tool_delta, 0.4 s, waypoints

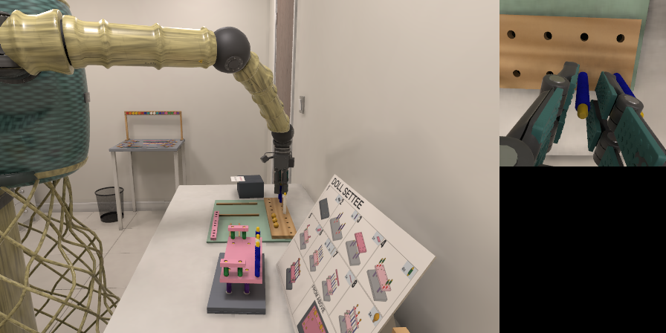R 130 412 1259, 0 100 0, 23 0 97, 20. Base. Camera 493, 0 25 97, 100 0 0

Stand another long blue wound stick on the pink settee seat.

R500500500500501499486 B500500500
